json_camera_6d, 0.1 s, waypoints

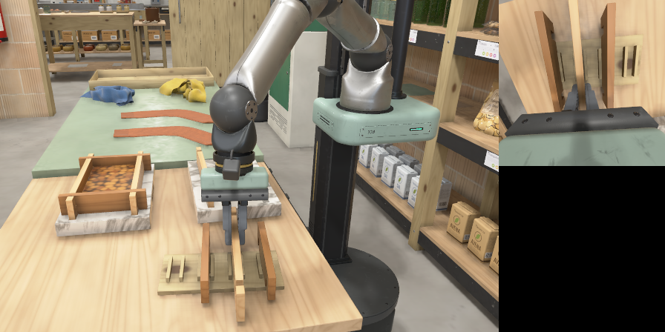R -25 124 736, 0 97 24, -100 2 -8, 12. Camera 443, 1 -92 -39
{"arm": {"position": [-0.025, 0.124, 0.736], "rotation": [0.080, 0.242, -0.967, -0.997, 0.022, -0.077], "gripper": 0.012}}

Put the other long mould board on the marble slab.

{"arm": {"position": [-0.025, 0.084, 0.730], "rotation": [0.080, 0.240, -0.968, -0.997, 0.026, -0.076], "gripper": 0.000}}
